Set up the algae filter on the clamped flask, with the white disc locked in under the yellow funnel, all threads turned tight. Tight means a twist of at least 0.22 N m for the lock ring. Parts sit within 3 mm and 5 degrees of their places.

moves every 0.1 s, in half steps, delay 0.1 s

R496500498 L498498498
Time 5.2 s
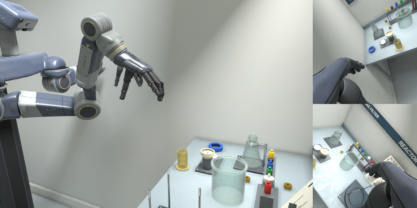C516 R485544431500600500599500488096t515488623i521606624m504606625r487607622l472604602e433557461 L462556541500600500401500513096t515512623i521394624m504394625r488393622l472396602e406542608

R498496498 L498496498
R498488498e500490500 L496488498e502490500
R496478498e500478500 L496476498e502478500
R496468498e500470500 L496468498e500468500
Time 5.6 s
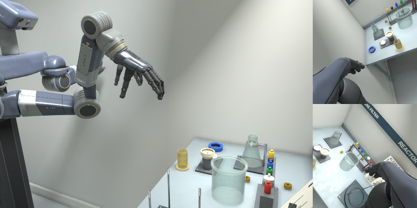C516 R485542431500600500599500487096t515488623i521606624m504606625r487607622l472604602e433556461 L462555541499600500401499513096t515512623i521394624m504394625r488393622l472396602e406541608

R496460498e500462498 L496460498e502462498
R498450498e502452498 L498450498e504454498
R498446498e502448498 L498446498e504452498
R496454498e500456498 L498452498e502456498
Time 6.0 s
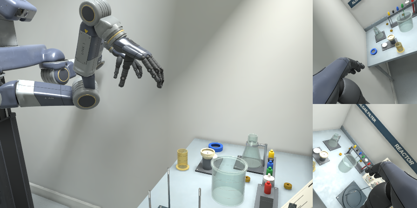C516 R485533431500600500599500487096t515488623i521606624m504606625r487607622l472604602e433547461 L462545541500600500401500513096t515512623i521394624m504394625r488393622l472396602e407533607

R496458498e500460498 L496458498e502460498
R498462498e500462500 L496462498e502464500
R498460498e500462500 L498460498e502462500
R496458498e500460500 L498458498e502460498
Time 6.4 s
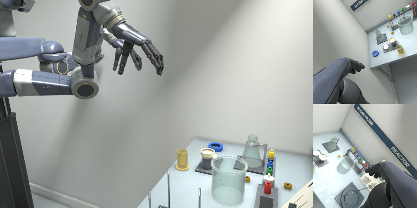C516 R485524431500600500599500487096t515488623i521606624m504606625r487607622l472604602e433538461 L462536541500600500401500513096t515512623i521394624m504394625r488393622l472396602e407524607

R496466498e500466500 L496466498e502466500
R496462498e500464500 L496462498e502464500
R498460498e500460500 L498458500e502460500
R496458498e500458498 L498456500e502458500
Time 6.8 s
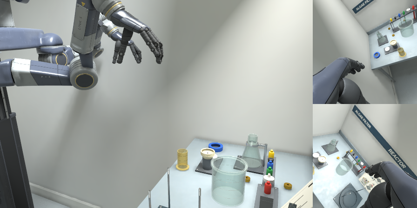C516 R485515431500600500599500488096t515488623i521606624m504606625r487607622l472604602e433529461 L462527541500600500401500513096t515512623i521394624m504394625r488393622l472396602e407515607

R496454498e500456498 L496454498e502456500
R496452498e500454498 L496452498e502454498
R498456498e500456500 L496454498e502456500
R498456498e500456500 L496454498e502456498
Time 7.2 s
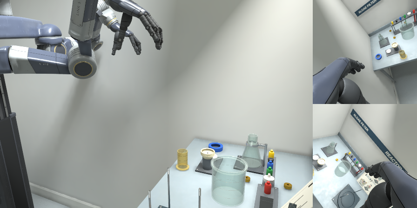C516 R485505431500600500599500487096t515488623i521606624m504606625r487607622l472604602e433520461 L462517542499600500401499513096t515512623i521394624m504394625r488393622l472396602e407506607

R496458498e500460500 L498460498e502460498
R496462498e500464500 L498462498e502462500
R496460498e500460500 L496458498e502460500
R496460498e500460500 L496460498e502458500
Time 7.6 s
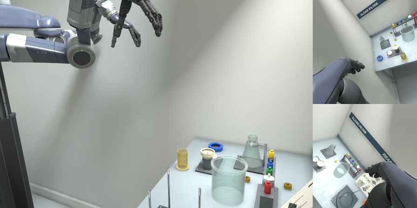C516 R485497431500600500599500487096t515488623i521606624m504606625r487607622l472604602e433511461 L462509542499600500401499513096t515512623i521394624m504394625r488393622l472396602e407496607

R496468498e498466502 L496466498e500464502
R498478498 L496476498e500474500
R498488498 L498488498
hold
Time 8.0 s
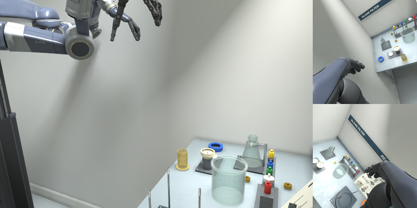C516 R485491431500600500599500488096t515488623i521606624m504606625r487607622l472604602e433503461 L461503542499600500401499513096t515512623i521394624m504394625r488393622l472396602e406489608

L498496496
R496498496
hold
hold
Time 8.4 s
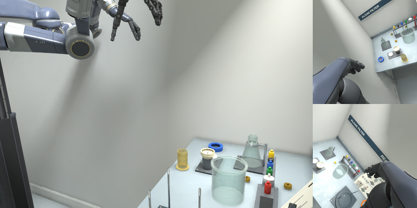C516 R485490431500600500599500487096t515488623i521606624m504606625r487607622l472604602e433503461 L462503541499600500401499513096t515512623i521394624m504394625r488393622l472396602e406489608

R496500498
R498508494
R501520490
R499534482502500500500e501530486
